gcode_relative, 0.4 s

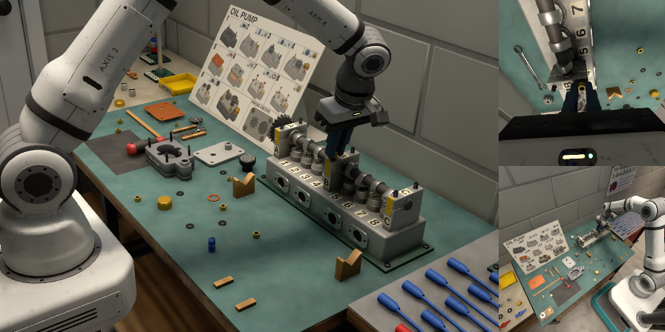R 611 -71 158, 1 26 -96, -100 7 1, 12. Base. Camera -135 -857 709, 50 72 -48, 83 -56 1

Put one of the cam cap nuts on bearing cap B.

G91 G1 X-0.2 Y0.5 Z-2.0 A-0.4 B0.1 C0.0 S24.2
